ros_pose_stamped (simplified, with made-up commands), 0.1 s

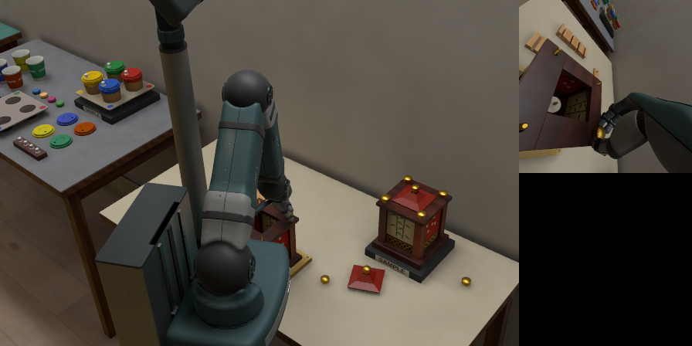R 52 509 188, 32 16 -93, -45 89 0, 19, tips 15 29 124, 24 64 126, 6 63 126. Base. Camera 430 -855 1361, -26 77 -59, 96 27 -7
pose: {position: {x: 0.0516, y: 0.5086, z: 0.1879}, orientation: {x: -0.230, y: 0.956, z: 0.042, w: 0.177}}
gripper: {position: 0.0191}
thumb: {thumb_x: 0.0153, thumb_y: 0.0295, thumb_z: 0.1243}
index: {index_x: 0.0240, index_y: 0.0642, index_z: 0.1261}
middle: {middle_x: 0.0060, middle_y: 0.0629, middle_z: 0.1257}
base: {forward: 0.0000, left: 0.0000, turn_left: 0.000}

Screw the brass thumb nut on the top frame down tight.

pose: {position: {x: 0.0508, y: 0.5087, z: 0.1878}, orientation: {x: -0.242, y: 0.951, z: 0.046, w: 0.185}}
gripper: {position: 0.0041}
thumb: {thumb_x: 0.0153, thumb_y: 0.0325, thumb_z: 0.1233}
index: {index_x: 0.0238, index_y: 0.0593, index_z: 0.1257}
middle: {middle_x: 0.0060, middle_y: 0.0602, middle_z: 0.1254}
